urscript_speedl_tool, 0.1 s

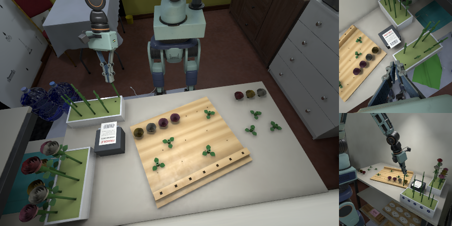R -288 492 500, -8 91 -41, -98 0 20, 4. Base. Camera 1524, -4 85 53, 100 5 0

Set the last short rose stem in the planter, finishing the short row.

speedl(in_tool([-0.042, 0.068, 0.076, 0.00, 0.00, 0.00]), a=5)
rq_move(255)
set_base([0.000, 0.000, 0.00])
